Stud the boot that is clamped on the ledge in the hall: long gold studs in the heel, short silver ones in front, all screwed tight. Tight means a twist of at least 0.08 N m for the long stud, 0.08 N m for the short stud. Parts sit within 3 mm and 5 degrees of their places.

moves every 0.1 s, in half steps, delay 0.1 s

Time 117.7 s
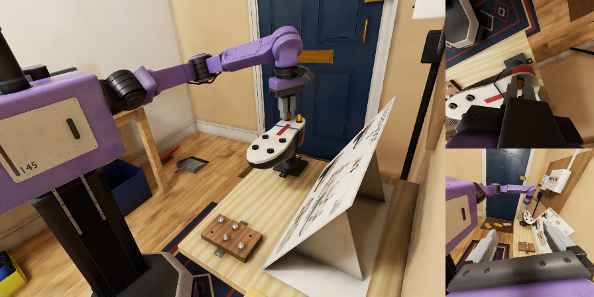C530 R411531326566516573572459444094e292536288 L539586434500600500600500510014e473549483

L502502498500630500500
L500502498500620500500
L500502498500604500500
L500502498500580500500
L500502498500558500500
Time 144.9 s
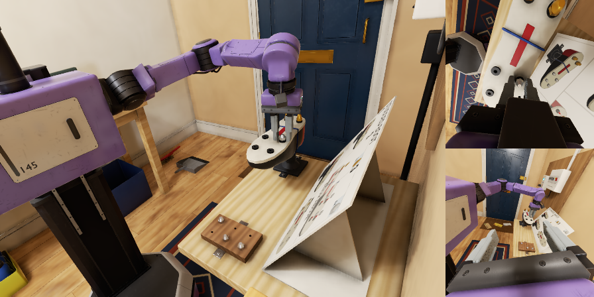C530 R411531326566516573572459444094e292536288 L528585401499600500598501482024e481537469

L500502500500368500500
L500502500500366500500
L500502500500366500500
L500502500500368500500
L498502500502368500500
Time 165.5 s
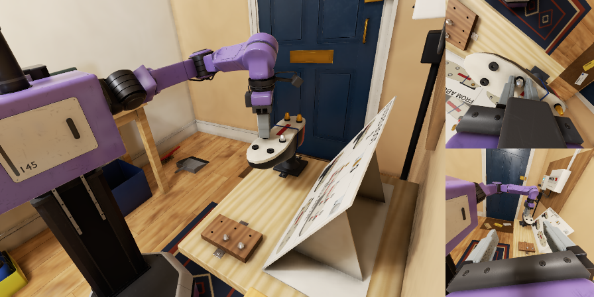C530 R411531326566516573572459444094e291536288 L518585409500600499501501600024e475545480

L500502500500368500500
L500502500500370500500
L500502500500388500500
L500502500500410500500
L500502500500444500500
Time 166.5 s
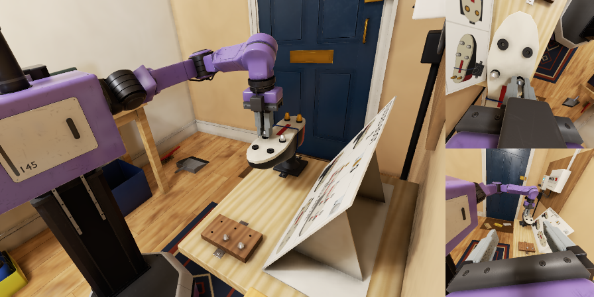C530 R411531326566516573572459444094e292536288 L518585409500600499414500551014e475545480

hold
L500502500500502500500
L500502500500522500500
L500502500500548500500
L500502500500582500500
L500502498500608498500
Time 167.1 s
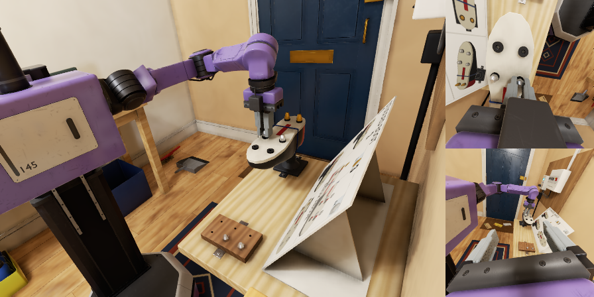C530 R411531326566516573572459444094e291536288 L518585409500600500430500572014e475545480

L500502498500624498500
L500502498500630498500
L500502500500632500500
L500502500500632500500
L498502500500632500500
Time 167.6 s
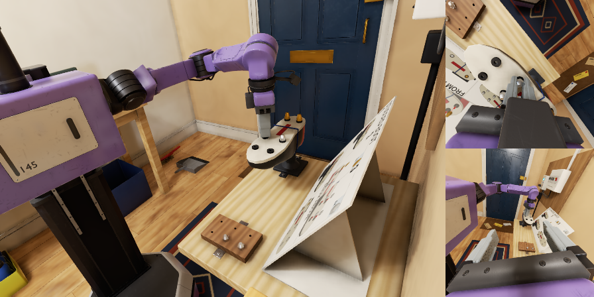C530 R411531326566516573572459444094e291536288 L518585409500600500523500597014e475545480

L498502500500632500500
L500502500500632500500
L500502500500632500500
L500502500500632500500
L500502500500632500500
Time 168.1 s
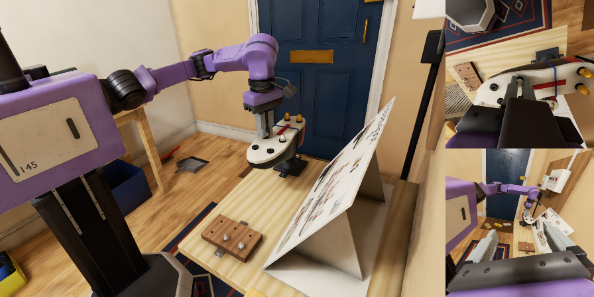C530 R411531326566516573572459444094e291536288 L518585409500600500596500529014e475545480

L500502500500632500500
L500502500500632500500
L500502500500632500500
L500502500500632500500
L500502500500632500500
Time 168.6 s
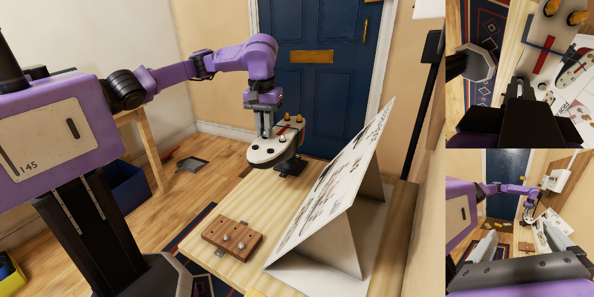C530 R411531326566516573572459444094e291536288 L517585409500600500573500432014e475545480

L500502500502630500500
L500502500502612500500
L500502500502588500510
L500502500500554500500
L500502500500526500500
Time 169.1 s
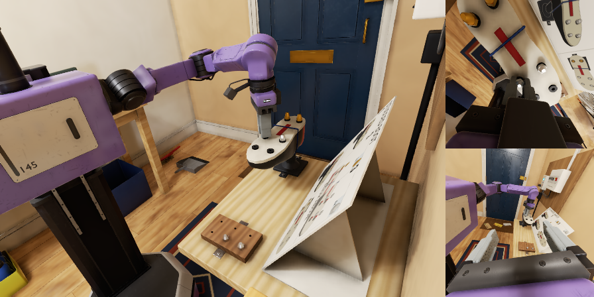C530 R411531326566516573572459444094e291536288 L518585409501600500502500400024e475545480

hold
hold
L500502500500478500500
L500502500500450500500
L500502500500416500500
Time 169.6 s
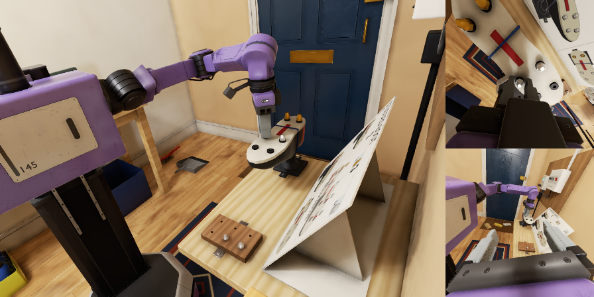C530 R411531326566516573572459444094e291536288 L518585409500600500511500401024e475545480

L500502500500392500500
L500502500500376500500
L498502500500370500500
L498502498500368500500
L500502498500368500500
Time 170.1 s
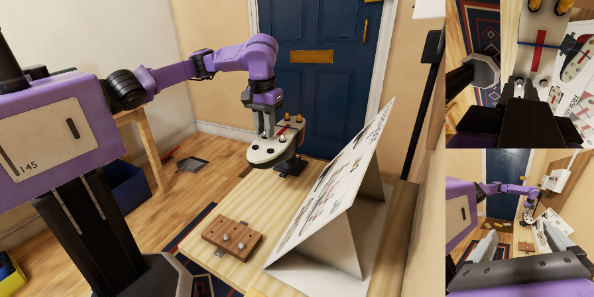C530 R411531326566516573572459444094e291536288 L517585409500600501587500450024e475545480

L500502500498368500500
L500502500498368500500
L500502500500368500500
L500502500500368500500
L500502500500370500500
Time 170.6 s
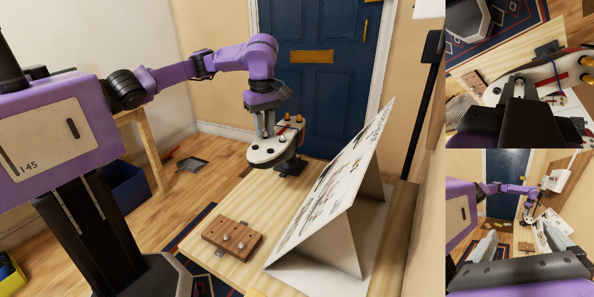C530 R411531326566516573572459444094e291536288 L517585409499600500587501550024e475545480

L500502500500370500500
L500502500500368500500
L500502500500368500500
L500504500500368500500
L500502500500368500500
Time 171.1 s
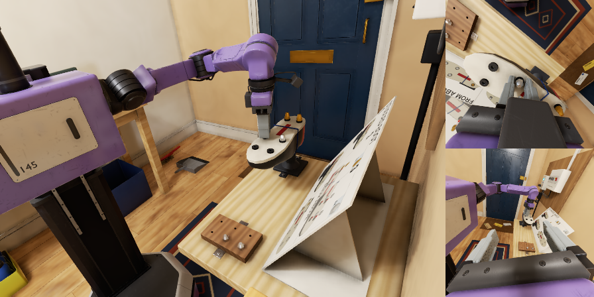C530 R411531326566516573572459444094e291536288 L517585409500600499501501600024e475545480

L500502500500368500500
L500502500500370500500
L500502498500388500500
L500502498500410502500
L500502500500444502500
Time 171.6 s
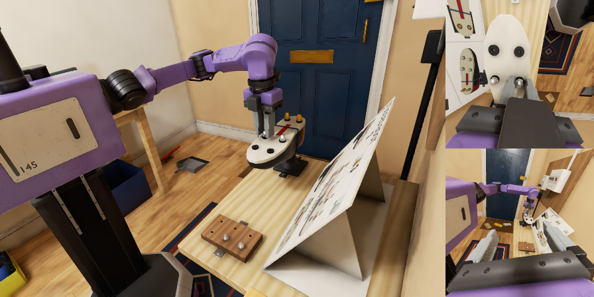C530 R411531326566516573572459444094e291536288 L517585409500600499421501561024e475545480

hold
hold
L500502500500500500486
hold
hold
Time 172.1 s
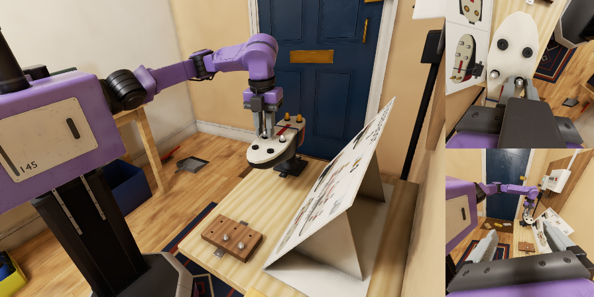C530 R411531326566516573572459444094e291536288 L517585409500600499414500551014e475545480

hold
hold
L500502500500500500496
L500502500500500500505
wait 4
L500502500500526500500
L500502500500556500500
L500502500500592500500
L500502500500614498500
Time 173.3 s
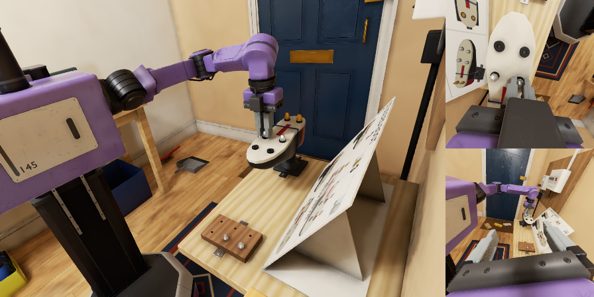C530 R411531326566516573572459444094e291536288 L518585409500600499427500568014e475545480

L500502500500626498500
L500502500500630498500
L500502500500632500500
L500502500500632500500
L500502500500632500500
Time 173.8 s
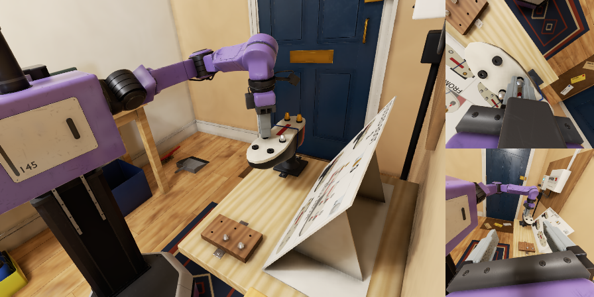C530 R411531326566516573572459444094e291536288 L518585409500600500518500598014e475545480

L500502500500632500500
L500502500500632500500
L500502500500632500500
L500502500500632500500
L500502500500630500500
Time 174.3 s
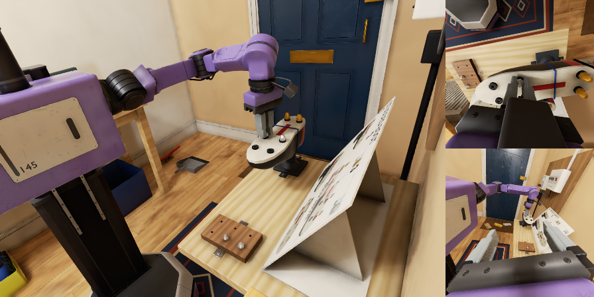C530 R411531326566516573572459444094e291536288 L518585409500600500594500535014e475545480

L500502500500630500500
L500502500500632500500
L500502500500632500500
L500502500500632500500
L500502500500632500500
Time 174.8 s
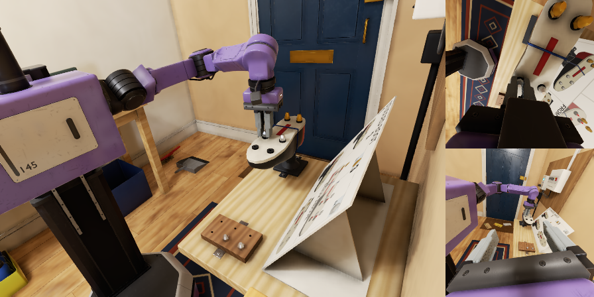C530 R411531326566516573572459444094e291536288 L518585409500600500578500437014e475545480

L500502500500628500500
L500502500500608500500
L500502500500582500510
L500502500500548500500
L500502500500522500500
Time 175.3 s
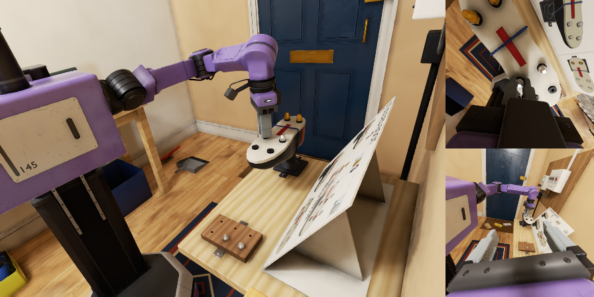C530 R411531326566516573572459444094e291536288 L518585409500600500504500400024e475545480

hold
L500502500500492500500
L500502500500454500500
L498502500500410500500
L498502500500380500500
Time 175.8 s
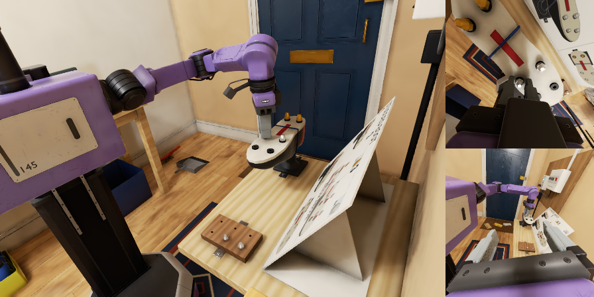C530 R411531326566516573572459444094e291536288 L518585409500600500515500401024e475545480

L500502498500368500500
L500504498500366500500
L500502500500368500500
L500502500500368500500
L500502500500368500500
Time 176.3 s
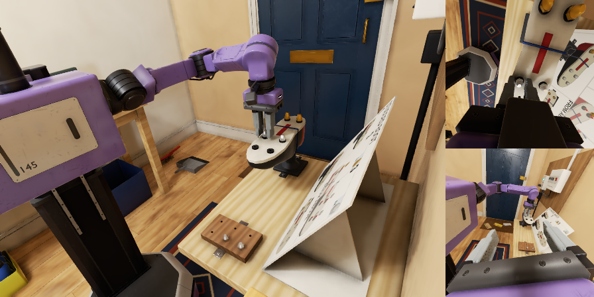C530 R411531326566516573572459444094e291536288 L517585409500600501592500461024e475544480

L500502500500368500500
L500502500500368500500
L500502500500366500500
L500502500500366500500
L500502500500368500500
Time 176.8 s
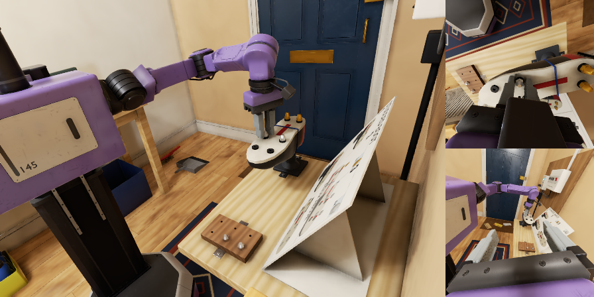C530 R411531326566516573572459444094e291536288 L517585409499600500580501561024e475545480

L500502500500368498500
L500502498500368498500
L500502498500368500500
L500502500500368500500
L500502500500366500500
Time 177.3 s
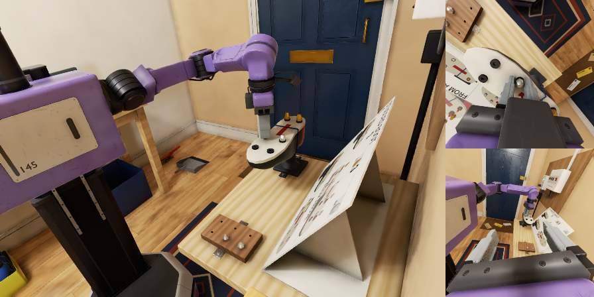C530 R411531326566516573572459444094e291536288 L517585409500600500488500599024e475545480

L500502500500366500500
L500502500500368500500
L500502500500368500500
L500502500500368500500
L500502500500368500500
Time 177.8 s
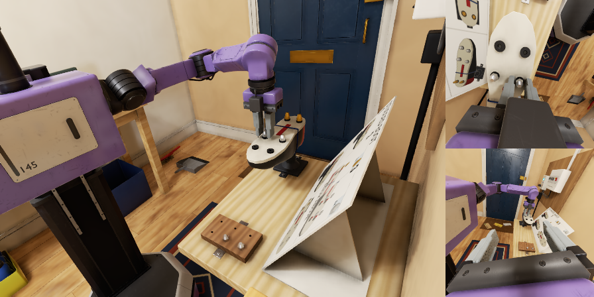C530 R411531326566516573572459444094e291536288 L518585409501600500408501539024e475545480

L500502500500372500500
L500502500500390500500
L500502500500416500500
L500502500500450500500
hold
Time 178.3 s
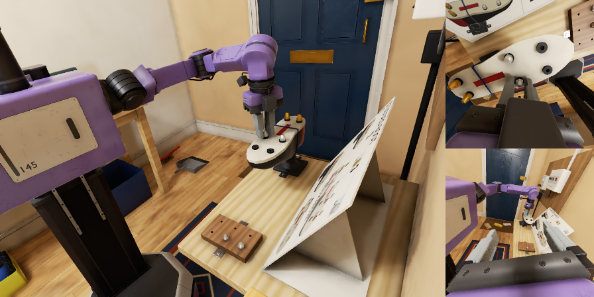C530 R411531326566516573572459444094e291536288 L518585409501600500410501456024e475545480

hold
L500504500498500500486
hold
hold
L500502500
